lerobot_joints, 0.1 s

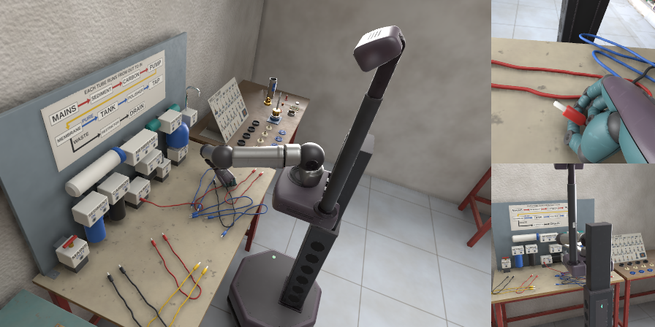R joints -19 99 -58 70 -124 -86 -7, 419 -149 -2, -18 -35 -92, -88 47 0, 0, tips 18 43 106, 19 52 107, 6 45 63, -10 43 56, -22 42 51. Torso joints 778. Base. Camera 40 1081 1161, 20 -76 -62, -92 -36 14
{"j1.pos": -19.5, "j2.pos": 99.4, "j3.pos": -57.9, "j4.pos": 70.4, "j5.pos": -124.1, "j6.pos": -86.4, "j7.pos": -6.6, "grip.pos": 0, "thumb_x.pos": 18.2, "thumb_y.pos": 43.2, "thumb_z.pos": 106.3, "index_x.pos": 19.2, "index_y.pos": 51.9, "index_z.pos": 107.5, "middle_x.pos": 6.4, "middle_y.pos": 45.3, "middle_z.pos": 62.5, "ring_x.pos": -10.5, "ring_y.pos": 42.7, "ring_z.pos": 55.6, "little_x.pos": -22.0, "little_y.pos": 41.6, "little_z.pos": 50.9, "t1.pos": 778.0, "forward.pos": 0.0, "left.pos": 0.0, "turn_left.pos": 0.0}

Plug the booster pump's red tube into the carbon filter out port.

{"j1.pos": -19.5, "j2.pos": 99.4, "j3.pos": -57.8, "j4.pos": 70.4, "j5.pos": -124.1, "j6.pos": -86.4, "j7.pos": -6.5, "grip.pos": 0, "thumb_x.pos": 24.4, "thumb_y.pos": 71.6, "thumb_z.pos": 77.5, "index_x.pos": 27.4, "index_y.pos": 23.1, "index_z.pos": 78.6, "middle_x.pos": 6.4, "middle_y.pos": 45.2, "middle_z.pos": 62.9, "ring_x.pos": -10.3, "ring_y.pos": 42.4, "ring_z.pos": 55.6, "little_x.pos": -21.3, "little_y.pos": 40.8, "little_z.pos": 51.5, "t1.pos": 778.0, "forward.pos": 0.0, "left.pos": 0.0, "turn_left.pos": 0.0}
